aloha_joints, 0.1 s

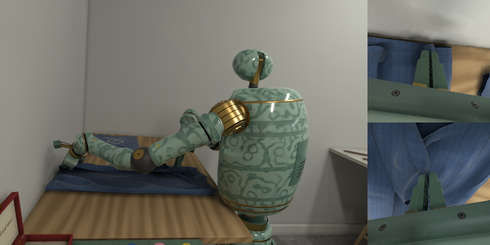R joints 55 -3 -66 109 156 155 127, 351 80 889, 10 12 -99, -96 27 -7, 5. L joints 55 31 -26 56 59 -53 54, 735 388 848, 74 -8 -67, 41 -73 54, 2. Torso joints 288. Base. Camera -295 1117 1319, 52 -84 -19, -83 -54 11
[0.957, 0.543, -0.455, 0.977, 1.025, -0.930, 0.944, 0.02, 0.956, -0.053, -1.155, 1.909, 2.730, 2.702, 2.209, 0.04, 0.288, 0.000, 0.000, 0.000]

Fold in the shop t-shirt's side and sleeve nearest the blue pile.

[0.941, 0.550, -0.444, 0.983, 1.042, -0.908, 0.926, 0.02, 0.947, -0.077, -1.183, 1.870, 2.750, 2.675, 2.150, 0.06, 0.288, 0.000, 0.000, 0.000]
